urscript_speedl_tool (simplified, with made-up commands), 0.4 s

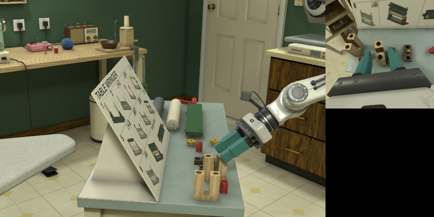R 167 440 953, -79 59 -14, -17 0 99, 43. Base. Camera 517, 1 32 95, 100 -2 0

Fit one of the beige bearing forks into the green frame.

speedl(in_tool([-0.027, -0.002, 0.071, 0.00, 0.00, 0.00]), a=5)
rq_move(139)
set_base([0.000, 0.000, 0.000])
